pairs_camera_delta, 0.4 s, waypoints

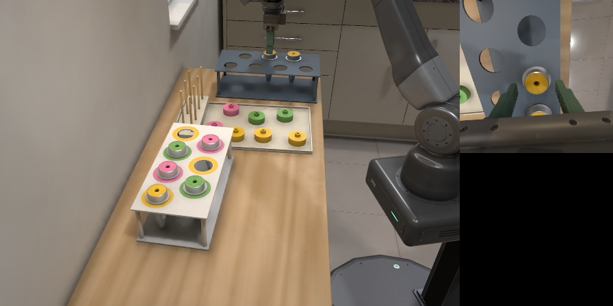R 132 -351 1468, 0 80 60, 13 -59 80, 58. Base. Camera 737, -1 -80 -60

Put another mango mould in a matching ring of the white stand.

position x=+0 y=+19 z=+14 rotation rx=+0.1 ry=+0.0 rz=+0.0
